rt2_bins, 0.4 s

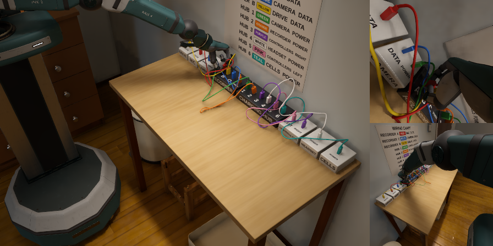R 406 720 51, 42 6 -91, -5 100 5, 4, tips 17 33 106, 18 60 109, 6 45 63. Base. Camera 1348 -63 897, -62 38 -68, 56 83 -5

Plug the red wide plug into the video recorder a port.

0 125 130 127 129 128 130 255 128 128 128 128 128 128 128 128 128 128 128 128
